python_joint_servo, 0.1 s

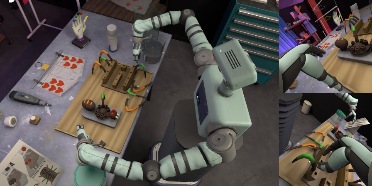R joints 63 95 -75 94 162 -78 -50, 389 -393 1136, -14 4 -99, 31 95 0, 12, tips 12 22 104, 13 57 106, 6 36 62. L joints 65 32 -35 45 122 -74 -20, 635 125 1126, -5 -39 -92, -62 73 -28, 81, tips 13 10 103, 18 -89 104, 3 -90 105. Torso joints 400. Base. Camera 401 546 2173, -2 -55 -83, -100 -3 5
right.servo_j([1.092, 1.659, -1.301, 1.633, 2.825, -1.363, -0.865])
right.gripper.move(0.012)
right.move_thumb(0.012, 0.022, 0.104)
right.move_index(0.013, 0.057, 0.106)
right.move_middle(0.006, 0.036, 0.062)
left.servo_j([1.129, 0.550, -0.606, 0.779, 2.121, -1.293, -0.345])
left.gripper.move(0.081)
left.move_thumb(0.013, 0.010, 0.103)
left.move_index(0.018, -0.089, 0.104)
left.move_middle(0.003, -0.090, 0.105)
torso.move(0.400)
base.move(0.000, 0.000, 0.000)

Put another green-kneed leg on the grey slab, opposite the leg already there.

right.servo_j([1.077, 1.656, -1.302, 1.635, 2.818, -1.345, -0.881])
right.gripper.move(0.013)
right.move_index(0.013, 0.058, 0.105)
